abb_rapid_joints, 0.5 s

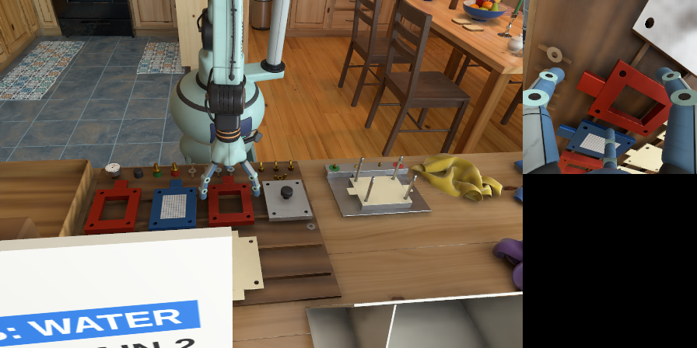R joints 16 26 128 7 20 -8, 346 -104 52, 0 1 -100, 96 -26 0, 140, tips 0 -78 146, 68 39 146, -68 39 146. Torso joints 279. Base. Camera 1040 -329 681, -70 32 -63, 38 92 5
MoveAbsJ [16.0,25.7,127.7,7.4,19.7,-7.6], vmax, fine, tool0;
g_MoveTo 140.4;
Set_thumb [0.0,-78.2,146.3];
Set_index [67.8,39.1,146.3];
Set_middle [-67.6,39.1,146.4];
Set_torso [278.6];
Set_base [0.0,0.0,0.0];

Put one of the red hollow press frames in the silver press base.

MoveAbsJ [15.9,28.6,127.5,8.6,16.8,-8.7], vmax, fine, tool0;
g_MoveTo 140.7;
Set_thumb [0.0,-78.6,146.2];
Set_index [67.7,38.4,146.5];
Set_middle [-67.6,39.0,146.4];
Set_base [-0.3,0.0,0.0];
